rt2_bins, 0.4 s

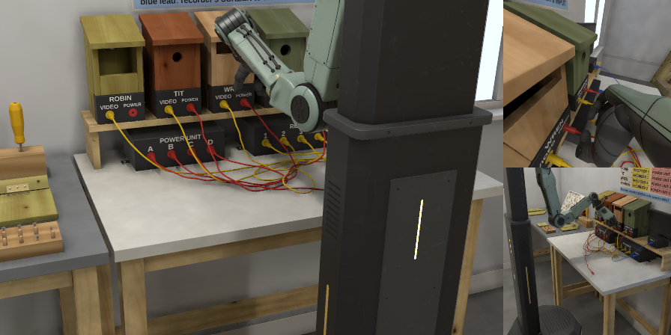R 597 -18 185, 47 8 -88, 2 -100 -9, 13, tips 22 34 129, 23 79 131, 8 52 89, -13 48 79. Base. Camera -967 624 630, 86 -35 -36, -38 -93 1

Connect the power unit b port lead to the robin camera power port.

0 128 128 138 128 128 128 226 128 128 128 128 128 128 128 128 128 128 128 128 128 128 128
